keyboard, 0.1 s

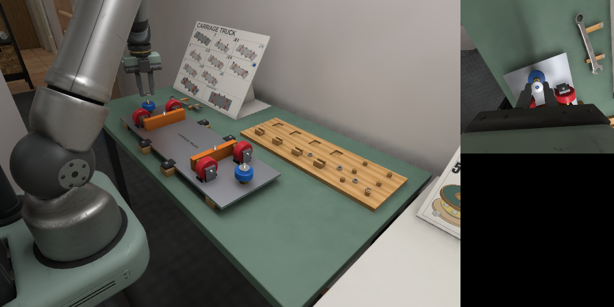R -276 345 900, 0 100 0, 91 0 42, 24. Base. Camera 423, 1 55 84, 100 -1 0

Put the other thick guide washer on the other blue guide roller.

> f1 x8
